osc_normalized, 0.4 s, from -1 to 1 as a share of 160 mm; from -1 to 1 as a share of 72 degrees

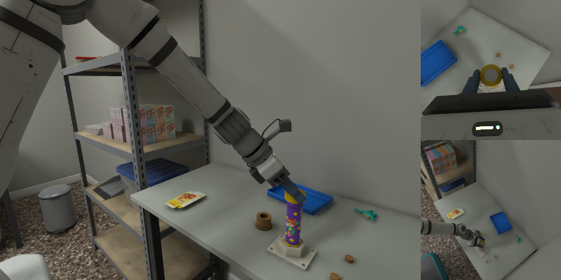R 634 -204 168, 48 -47 -74, -70 -71 0, 46. Camera 162 -423 419, 66 71 -23, 73 -69 -4

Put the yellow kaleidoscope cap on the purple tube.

[0.002, -0.004, -0.028, 0.000, 0.000, 0.000, 0.27]
